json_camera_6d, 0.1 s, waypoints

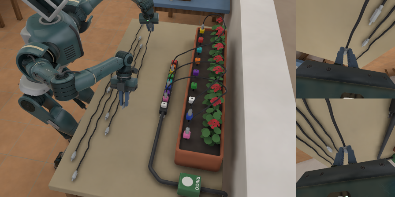R -109 21 1299, -3 91 41, 96 15 -25, 13. L 16 -426 1749, 11 43 90, -99 -3 14, 13. Base. Camera 1000, 0 -71 -70
{"right": {"position": [-0.109, 0.021, 1.299], "rotation": [0.291, -0.381, 0.878, 0.956, 0.146, -0.254], "gripper": 0.013}, "left": {"position": [0.016, -0.426, 1.749], "rotation": [-0.086, 0.904, -0.419, -0.990, -0.030, 0.137], "gripper": 0.013}, "base": [0.000, 0.000, 0.000]}

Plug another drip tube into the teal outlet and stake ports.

{"right": {"position": [-0.089, -0.007, 1.274], "rotation": [0.380, -0.471, 0.796, 0.924, 0.157, -0.348], "gripper": 0.000}, "left": {"position": [0.034, -0.448, 1.715], "rotation": [0.003, 0.844, -0.536, -0.992, 0.071, 0.107], "gripper": 0.000}, "base": [0.000, 0.000, 0.000]}
